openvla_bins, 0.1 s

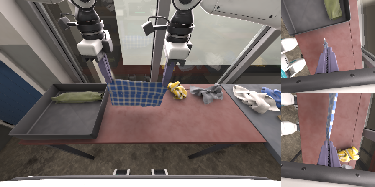R 102 -46 391, 1 66 75, 9 -75 66, 3. L -137 -61 404, 1 66 75, 9 -75 66, 2. Base. Head 0 49. Camera 1276, 0 -66 -75

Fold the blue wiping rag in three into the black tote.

122 124 122 130 133 132 2 122 119 127 130 133 133 1 128 128 128 128 128
